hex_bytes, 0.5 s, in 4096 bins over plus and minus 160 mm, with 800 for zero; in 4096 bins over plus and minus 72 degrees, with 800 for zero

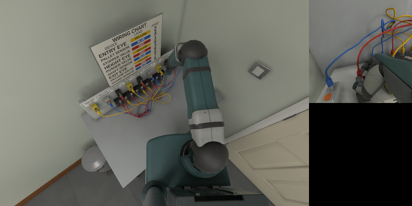R 124 795 759, 16 39 91, -30 89 -33, 3, tips 19 33 106, 19 58 108, 7 45 63. Camera 942, 0 88 47, 100 0 0

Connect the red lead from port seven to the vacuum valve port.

7A77EB84F7F67FD80DFFF80280D7F9800800800800800800
